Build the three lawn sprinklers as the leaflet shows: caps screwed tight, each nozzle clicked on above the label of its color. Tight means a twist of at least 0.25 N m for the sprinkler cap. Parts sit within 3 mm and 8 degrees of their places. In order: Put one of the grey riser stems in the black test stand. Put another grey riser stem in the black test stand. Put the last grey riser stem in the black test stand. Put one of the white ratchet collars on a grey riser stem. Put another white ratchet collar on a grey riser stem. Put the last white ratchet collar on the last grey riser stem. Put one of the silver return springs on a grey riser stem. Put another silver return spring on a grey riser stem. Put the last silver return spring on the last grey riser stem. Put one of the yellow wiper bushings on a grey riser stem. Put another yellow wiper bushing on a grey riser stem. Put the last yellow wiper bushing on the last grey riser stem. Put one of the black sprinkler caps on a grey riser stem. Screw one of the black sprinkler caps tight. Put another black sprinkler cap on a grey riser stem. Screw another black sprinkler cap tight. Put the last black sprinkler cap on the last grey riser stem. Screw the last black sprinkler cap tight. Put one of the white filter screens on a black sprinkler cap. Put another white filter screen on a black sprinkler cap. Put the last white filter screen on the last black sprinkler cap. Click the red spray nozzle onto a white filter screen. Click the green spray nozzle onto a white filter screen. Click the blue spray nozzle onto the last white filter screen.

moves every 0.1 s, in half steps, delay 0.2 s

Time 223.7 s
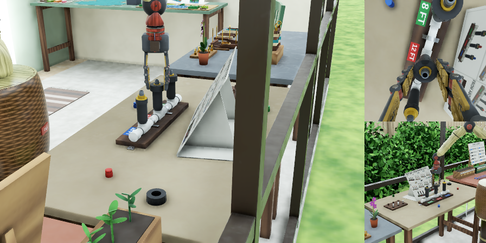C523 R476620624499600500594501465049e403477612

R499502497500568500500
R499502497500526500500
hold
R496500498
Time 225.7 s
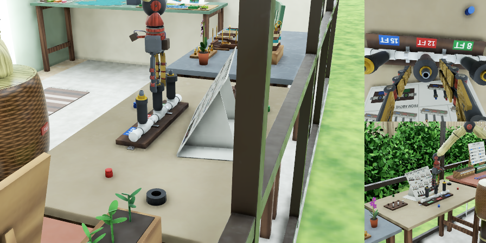C523 R476620624499600499504501600063e403477612

R499502497500384500500
R498500499500384500500
R496500498500384500500
R496500498500384500500
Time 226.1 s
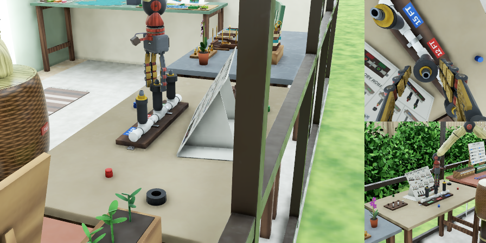C523 R476620624499600500426500567063e404477612

R497502497500384500500
R498500499500384500500
R498500499500386500500
R498500499500392500479
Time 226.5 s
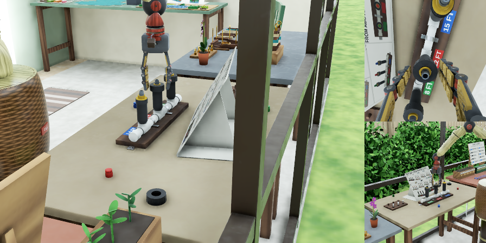C523 R476620624499600500401499487063e404477612

R498500499500432500500
R498500499501476498500
hold
hold
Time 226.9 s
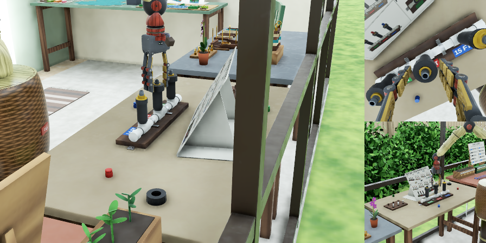C523 R476620624499600499427499431063e403477612

hold
hold
hold
hold
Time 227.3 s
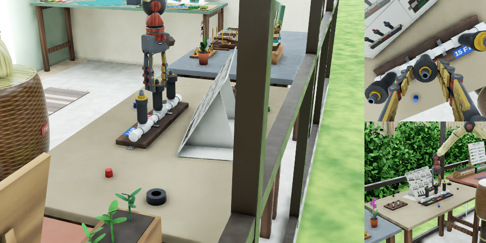C523 R476620624499600500427499431050e403477612

hold
R499502497500500500490
hold
hold
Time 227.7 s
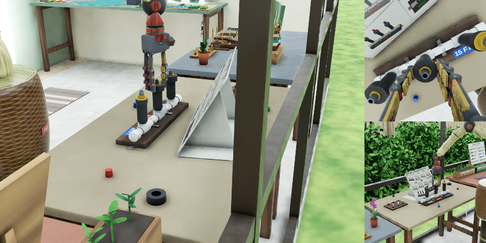C523 R476620624499600500427499431050e403477612

hold
hold
R499502497500548500500
R499502497500598500500
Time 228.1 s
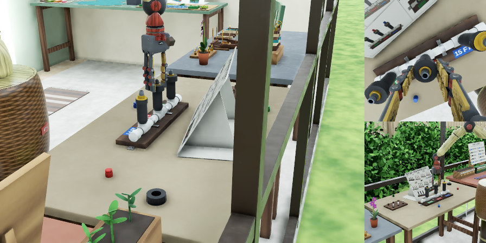C523 R476620624499600500427499431049e403477612

R499502497500618500500
R499502497500618500500
R499502497500618500500
R499502497500620500500
